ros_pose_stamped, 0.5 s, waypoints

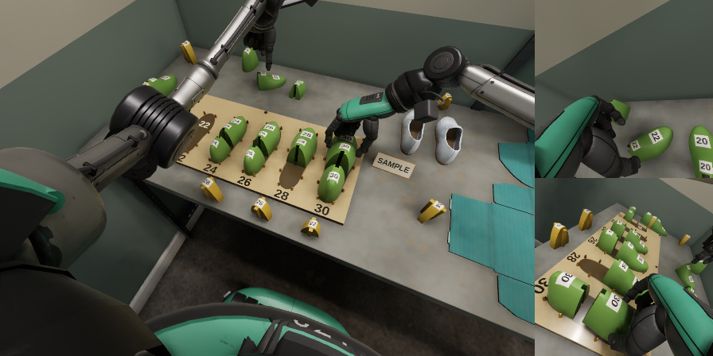R 499 -2 41, -18 3 -98, 8 100 2, 33, tips 15 14 124, 15 79 125, 7 45 63, -10 42 56, -22 42 51. L 717 265 80, 1 1 -100, -84 -55 -1, 35, tips 15 -13 124, 15 -81 126, 6 -44 74, -10 -40 66, -21 -39 60. Base. Head 20 51. Camera 124 26 467, 48 22 -85, 34 -94 -4
right_pose: {position: {x: 0.4991, y: -0.0023, z: 0.0411}, orientation: {x: -0.038, y: -0.995, z: -0.013, w: 0.093}}
right_gripper: {position: 0.0328}
right_thumb: {thumb_x: 0.0149, thumb_y: 0.0144, thumb_z: 0.1243}
right_index: {index_x: 0.0150, index_y: 0.0795, index_z: 0.1255}
right_middle: {middle_x: 0.0067, middle_y: 0.0450, middle_z: 0.0625}
right_ring: {ring_x: -0.0104, ring_y: 0.0420, ring_z: 0.0563}
right_little: {little_x: -0.0219, little_y: 0.0417, little_z: 0.0512}
left_pose: {position: {x: 0.7173, y: 0.2652, z: 0.0802}, orientation: {x: -0.880, y: 0.475, z: -0.004, w: 0.006}}
left_gripper: {position: 0.0345}
left_thumb: {thumb_x: 0.0148, thumb_y: -0.0126, thumb_z: 0.1244}
left_index: {index_x: 0.0151, index_y: -0.0806, index_z: 0.1257}
left_middle: {middle_x: 0.0063, middle_y: -0.0436, middle_z: 0.0738}
left_ring: {ring_x: -0.0099, ring_y: -0.0401, ring_z: 0.0662}
left_little: {little_x: -0.0210, little_y: -0.0388, little_z: 0.0598}
base: {forward: 0.0000, left: 0.0000, turn_left: 0.000}
head: {pan: 0.351, tilt: 0.893}

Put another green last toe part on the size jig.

right_pose: {position: {x: 0.4987, y: -0.0026, z: 0.0305}, orientation: {x: -0.037, y: -0.995, z: -0.013, w: 0.093}}
right_gripper: {position: 0.0177}
right_thumb: {thumb_x: 0.0171, thumb_y: 0.0454, thumb_z: 0.1166}
right_index: {index_x: 0.0184, index_y: 0.0489, index_z: 0.1176}
right_middle: {middle_x: 0.0067, middle_y: 0.0451, middle_z: 0.0624}
right_ring: {ring_x: -0.0106, ring_y: 0.0422, ring_z: 0.0561}
right_little: {little_x: -0.0212, little_y: 0.0409, little_z: 0.0514}
left_pose: {position: {x: 0.7171, y: 0.2653, z: 0.0804}, orientation: {x: -0.880, y: 0.475, z: -0.004, w: 0.006}}
left_gripper: {position: 0.0349}
left_thumb: {thumb_x: 0.0147, thumb_y: -0.0127, thumb_z: 0.1244}
left_index: {index_x: 0.0152, index_y: -0.0808, index_z: 0.1257}
left_middle: {middle_x: 0.0063, middle_y: -0.0440, middle_z: 0.0737}
left_ring: {ring_x: -0.0099, ring_y: -0.0402, ring_z: 0.0656}
left_little: {little_x: -0.0207, little_y: -0.0387, little_z: 0.0598}
head: {pan: 0.351, tilt: 0.891}
